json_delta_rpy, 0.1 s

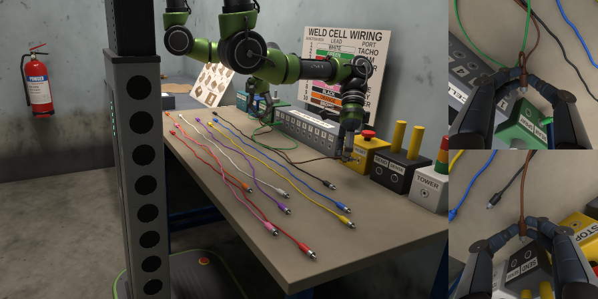R 412 -316 76, 0 1 -100, 59 81 1, 8, tips 0 -14 144, 12 11 146, -12 11 146. L 400 141 79, 13 -15 -98, -62 76 -20, 7, tips 0 14 144, 12 -10 146, -12 -10 146. Base. Camera -262 -988 436, 38 85 -37, 92 -40 2

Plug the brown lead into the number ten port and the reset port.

{"right": {"position": {"x": 1.3, "y": 2.8, "z": 0.8}, "rotation": {"roll": -0.1, "pitch": 0.1, "yaw": 4.1}, "grip": 0.00}, "left": {"position": {"x": 2.0, "y": -22.1, "z": 1.0}, "rotation": {"roll": -0.5, "pitch": -0.4, "yaw": -4.0}, "grip": 0.00}}
